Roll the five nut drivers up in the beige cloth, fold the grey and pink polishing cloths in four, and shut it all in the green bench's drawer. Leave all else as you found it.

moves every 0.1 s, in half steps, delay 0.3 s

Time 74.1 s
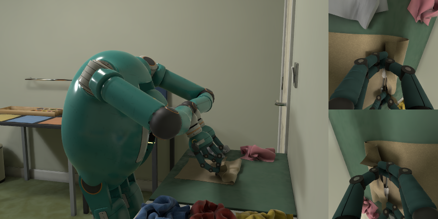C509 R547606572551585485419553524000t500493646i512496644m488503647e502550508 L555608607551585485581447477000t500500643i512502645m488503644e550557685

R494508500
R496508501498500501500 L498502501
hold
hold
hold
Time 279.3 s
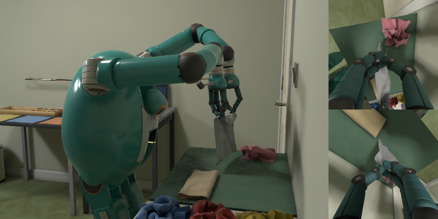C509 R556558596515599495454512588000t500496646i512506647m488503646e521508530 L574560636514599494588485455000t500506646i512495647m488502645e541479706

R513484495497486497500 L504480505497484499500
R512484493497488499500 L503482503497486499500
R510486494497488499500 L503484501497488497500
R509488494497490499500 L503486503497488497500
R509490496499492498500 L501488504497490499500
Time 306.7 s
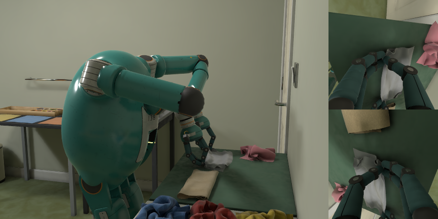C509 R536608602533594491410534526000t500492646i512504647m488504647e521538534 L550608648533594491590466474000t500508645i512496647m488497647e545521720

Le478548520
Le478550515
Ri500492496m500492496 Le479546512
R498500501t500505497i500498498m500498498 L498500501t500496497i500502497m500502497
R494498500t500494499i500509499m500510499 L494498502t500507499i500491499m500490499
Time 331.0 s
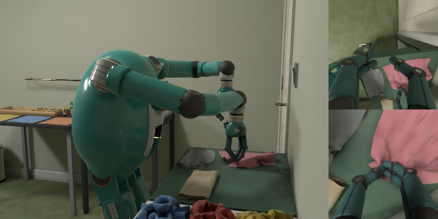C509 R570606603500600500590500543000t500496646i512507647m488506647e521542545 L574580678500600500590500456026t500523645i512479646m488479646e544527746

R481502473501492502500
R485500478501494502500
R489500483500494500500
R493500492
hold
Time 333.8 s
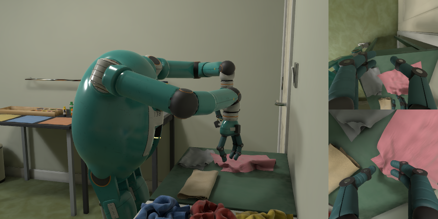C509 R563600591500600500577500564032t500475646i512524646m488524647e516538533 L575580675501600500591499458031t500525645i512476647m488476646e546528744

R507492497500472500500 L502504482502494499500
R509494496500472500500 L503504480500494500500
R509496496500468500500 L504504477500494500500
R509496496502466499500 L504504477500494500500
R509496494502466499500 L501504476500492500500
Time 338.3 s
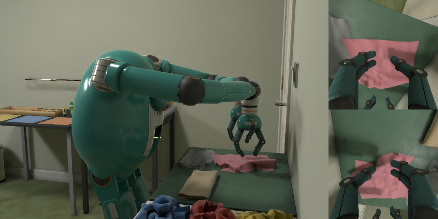C509 R581596587501600500400501504032t500475646i512524646m488524647e522530540 L582594630501600500600499496031t500525645i512476647m488476646e562542701

L499512503500498500500
L495522504
L491532506500498500500
L492536507
L493538505499498503500
L495540504
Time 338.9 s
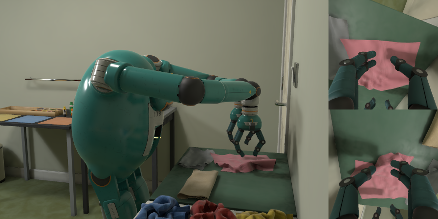C509 R581596587501600500400501504032t500475646i512524646m488524647e522530540 L582598631501600500600499497031t500525645i512476647m488476646e561544702

L499536503
L500528500
L500514500
L500504500
hold
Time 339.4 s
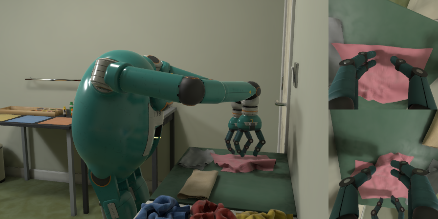C509 R581596587501600500400501504032t500475646i512524646m488524647e522530540 L581608632500600500600500498031t500525645i512476647m488476646e559549703

hold
L500500500
L500502500
L500506500
L500506500
L500506500
L500506500
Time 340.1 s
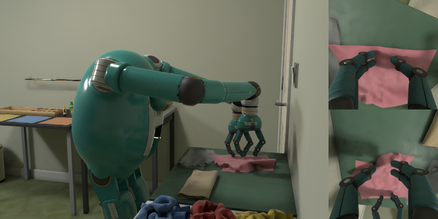C509 R581596587501600500400501504032t500475646i512524646m488524647e522530540 L580609632500600500600500498031t500525645i512476647m488476646e559549703

L500506500
hold
hold
Li500500501
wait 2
Lt500495500i500504500m500504500
hold
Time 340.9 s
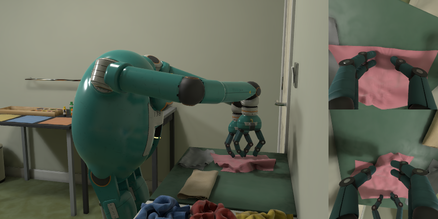C509 R581596587501600500400501504032t500475646i512524646m488524647e522530540 L580610632500600500600500498031t500525645i512476646m488476646e559549703

Lt500495500i500504500m500504500
L500504500t500495500i500504500m500504500
Lt500495500i500504500m500504500
Lt500495500m500504500
Lt500495500i500504500m500504500
Lt500496500m500504500
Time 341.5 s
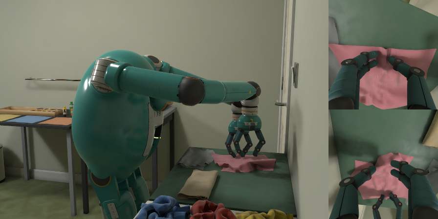C509 R581596587501600500400501504032t500475646i512524646m488524647e522530540 L580610632500600500600500498019t500518645i512481646m488482646e559549703

Lt500496500i500503500m500504500
Lt500496500i500503500m500504500
L499506503t500496500i500503501m500504500
Lt500496500i500503501m500504500
Lt500496500i500503500m500504500
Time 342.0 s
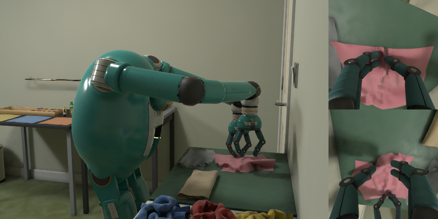C509 R581596587501600500400501504032t500475646i512524646m488524647e522530540 L581610632500600500600500498008t500512645i512486646m488487646e559549703

Lt500496500i500504500m500504500
L501506502t500495500i500504500m500504500
Lm500505500
Lt500495500i500505500m500505500
L498504501t500500499i500505500m500506500
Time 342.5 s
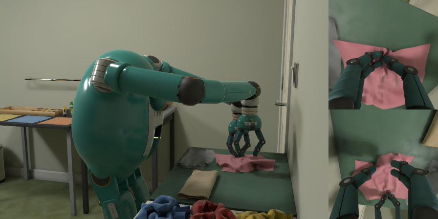C509 R581596587501600500400501504032t500475646i512524646m488524647e522530540 L581610632500600500600500498000t500507646i512489646m488492647e559549703

Li500505500m500506499
Lt500500499i500506500m500507499
L501506502i500506499m500502499
Lt500499499i500506499
Lt500494498i500504498m500505498
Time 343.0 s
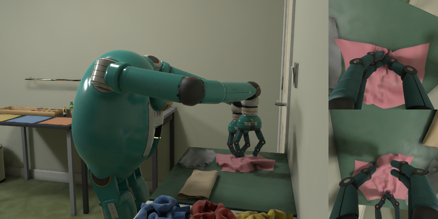C509 R581596587501600500400501504032t500475646i512524646m488524647e522530540 L580610632500600500600500498000t500509646i512494647m488496647e559549703

L501504502t500489495i500507496m500509496
Lt500485493i500510495m500512495
L501506502
hold
Lm500511495
hold
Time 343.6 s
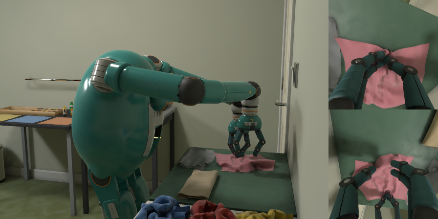C509 R581595587501600500400501504032t500475646i512524646m488524647e522530540 L581610632500600500600500498000t500508646i512496646m488497647e559549703

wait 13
L501498504500502500500
L501496508502504499500
L506496515502506499500
L508496520500508500500
L510498524500508500500
L512500525500510500500
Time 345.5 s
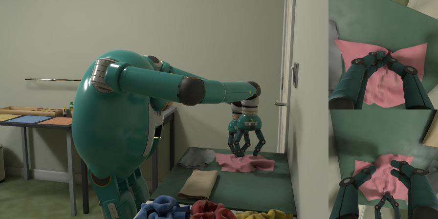C509 R581596587501600500400501504032t500475646i512524646m488524647e522530540 L581609634500600501600500495000t500508646i512496646m488497647e559549704

L512500525501510502500
L510500526501510502500
L510500526500508500500
L511500523500508500500
L510500520500508500500
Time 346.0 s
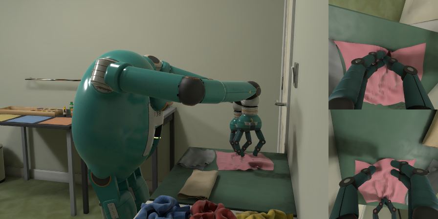C509 R581595586501600500400501504032t500475646i512524646m488524647e522530540 L584609640500600500599500486000t500508646i512496646m488497647e558547710

L508500514500506500500
hold
L501500502
hold
hold
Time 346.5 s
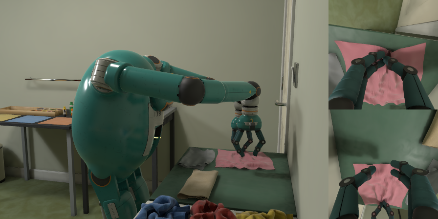C509 R581596587501600500400501504032t500475646i512524646m488524647e522530540 L586609645500600500598500481000t500508646i512496646m488497647e558546713

hold
hold
L500502500
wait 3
R502500510500502500500
R501504523500504500500
R501512536500508500500
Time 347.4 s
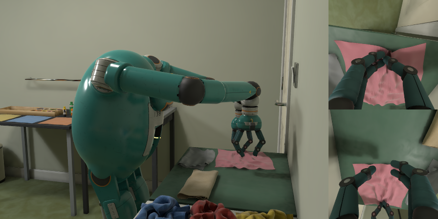C509 R581596587501600500400501504032t500475646i512524646m488524647e522530540 L586609645500600500598500481000t500508646i512496646m488497647e558546713

R502518542500510500500
R501522545500510500500
R500522543500510500500
R502530532
R503538518500504500500
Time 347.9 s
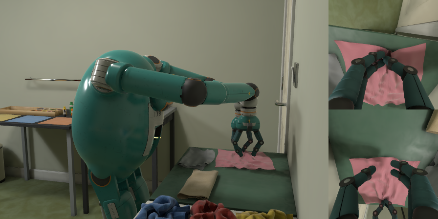C509 R581599596501600500401501511032t500475646i512524646m488524647e525532547 L586609645500600500598500481000t500508646i512496646m488497647e558546713

R500536506
R500530500
R500518500
hold
hold
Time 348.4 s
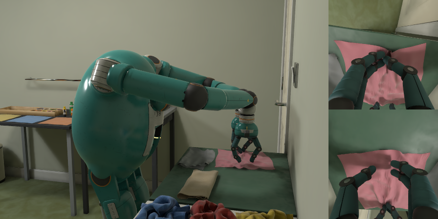C509 R581607600500600500401500515032t500475646i512524646m488524647e526536551 L586609645500600500598500481000t500508646i512496646m488497647e558546713

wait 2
R499504498
R500506500
R500506500
R500506500
R500506500
